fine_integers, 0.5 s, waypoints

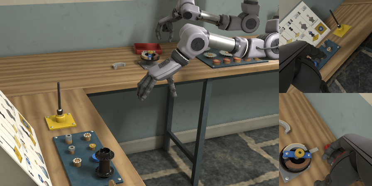R 422 -317 925, 0 1 -100, 70 -72 -1, 47, tips 15 15 124, 23 78 126, 5 78 125, -11 40 66, -27 37 59. L 593 425 960, 0 0 -100, -100 0 0, 96, tips 15 12 123, 26 -105 124, 5 -106 125, -16 -106 122, -40 -102 103. Base. Camera 836 1590 1524, -14 -89 -43, -99 13 5
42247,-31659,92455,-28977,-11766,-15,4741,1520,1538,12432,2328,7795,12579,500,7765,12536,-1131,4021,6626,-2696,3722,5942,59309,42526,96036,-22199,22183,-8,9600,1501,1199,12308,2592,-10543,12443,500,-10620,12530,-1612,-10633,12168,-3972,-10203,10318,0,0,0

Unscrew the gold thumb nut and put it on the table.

49651,-29902,90914,-30909,-5740,112,2709,1622,3057,12235,2182,6610,12379,500,6774,12335,-1131,4021,6426,-2696,3822,5842,59256,42465,95972,-22214,22210,-9,9600,1501,1198,12309,2592,-10543,12444,500,-10620,12530,-1611,-10633,12168,-3972,-10203,10318,-6,-5,-1
